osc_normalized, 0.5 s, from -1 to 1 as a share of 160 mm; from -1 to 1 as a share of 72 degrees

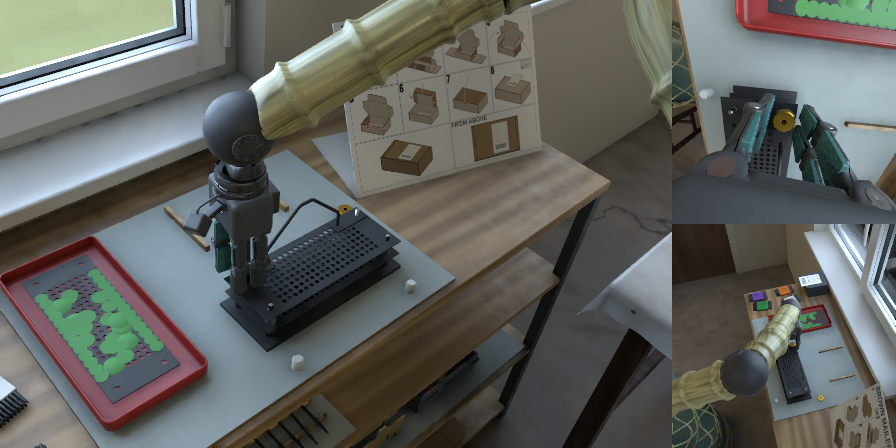R 732 -128 91, 0 -1 -100, 92 -40 0, 36. Base. Camera 283 406 798, 37 -65 -66, -82 -57 9

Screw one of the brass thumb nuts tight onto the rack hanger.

[0.001, 0.000, 0.003, 0.004, 0.003, 0.804, 0.37, 0.000, 0.000, 0.000]
